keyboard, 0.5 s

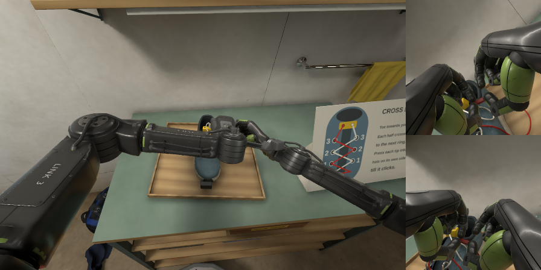R 96 434 431, -84 48 26, 6 -39 92, 3, tips 17 34 106, 18 60 108, 6 43 74, -10 40 66, -21 39 59. L 71 437 430, -9 91 40, -9 39 -92, 0, tips 17 -38 106, 19 -55 109, 7 -45 63, -10 -43 56, -22 -42 51. Base. Camera 574, 0 71 71, 100 0 0

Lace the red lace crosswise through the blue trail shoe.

R> a4 f4 k1 j4
